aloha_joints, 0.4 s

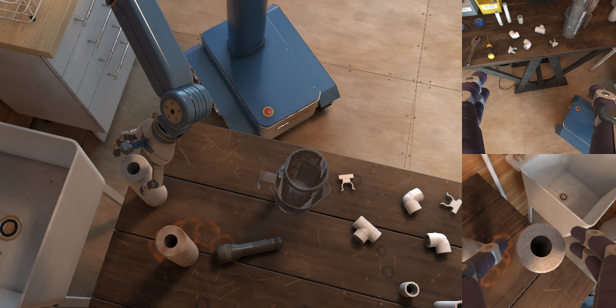R joints 159 48 87 92 76 7, 492 -646 1148, -6 -62 -78, -100 -2 9, 81, tips 0 -49 146, 12 48 147, -12 48 147. L joints 172 20 99 24 -51 13, 574 193 1288, 39 -57 -72, -84 -54 -3, 126, tips 0 75 145, 12 -74 147, -12 -74 147. Torso joints 775. Camera 844 -582 2066, -28 13 -95, 51 86 -3
[2.998, 0.346, 1.735, 0.417, -0.897, 0.226, 1.00, 0.000, 0.075, 0.145, 0.012, -0.074, 0.147, -0.012, -0.074, 0.147, 2.775, 0.846, 1.523, 1.610, 1.333, 0.122, 0.64, 0.000, -0.049, 0.146, 0.012, 0.048, 0.147, -0.012, 0.048, 0.147, 0.775]

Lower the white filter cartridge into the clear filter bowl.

[2.998, 0.346, 1.735, 0.417, -0.897, 0.226, 1.00, 0.000, 0.075, 0.145, 0.012, -0.074, 0.147, -0.012, -0.074, 0.147, 2.773, 0.847, 1.524, 1.609, 1.330, 0.124, 0.48, 0.000, -0.038, 0.146, 0.012, 0.034, 0.147, -0.012, 0.034, 0.147, 0.775]
